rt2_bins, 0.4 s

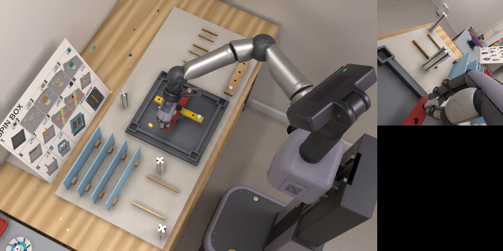R 504 -37 111, -3 0 -100, 2 100 0, 7, tips 12 28 105, 21 47 106, 5 48 105, -8 36 49. Base. Camera 227 587 1608, 13 -40 -91, -90 -43 6

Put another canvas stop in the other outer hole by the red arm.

0 126 127 122 128 128 128 255 128 128 128 128 128 128 128 128 128 128 128 128 128 128 128
